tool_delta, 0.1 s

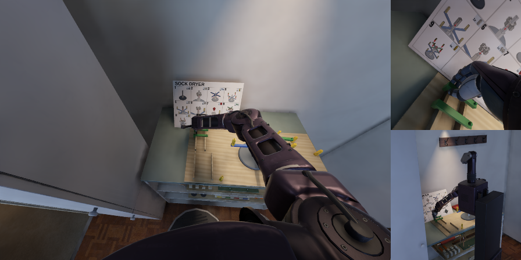R 6 660 500, 0 100 0, 6 0 100, 7, tips 13 30 104, 19 49 105, 5 49 105, -8 33 50, -18 33 45. Base. Camera 712, 0 80 60, 100 0 0

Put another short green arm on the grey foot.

R492496477503500495493t502519492i498490496m499492496r500501498l500501498 B500500500
